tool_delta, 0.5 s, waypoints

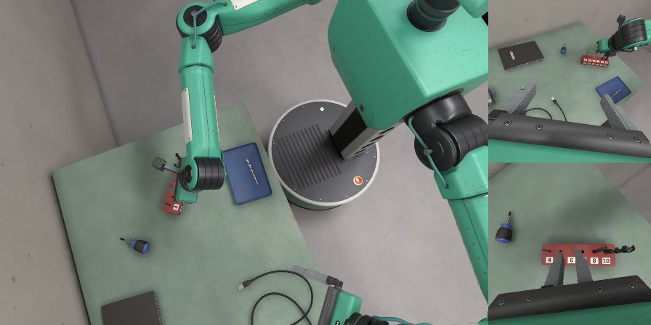R -183 866 163, -49 87 5, 9 0 100, 19. L 95 657 -104, -72 64 28, 34 -2 94, 110. Camera 1820, 1 97 25, 100 -1 0

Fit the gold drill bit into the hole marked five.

R501501530500500499500 L500500500500500500500
